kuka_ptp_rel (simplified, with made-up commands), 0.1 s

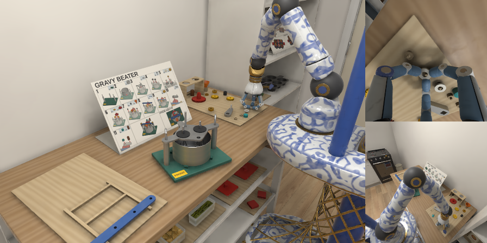R joints -4 33 -27 124 30 29 -157, 415 -126 895, 1 0 -100, -35 94 -1, 18, tips 0 -19 132, 13 8 131, -14 8 131. Torso joints 585. Base. Camera -200 1094 1526, 59 -65 -47, -74 -67 0

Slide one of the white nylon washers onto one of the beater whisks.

GRIP(3.0)
SET_index({index_x -1.3, index_y -1.1, index_z -0.2})
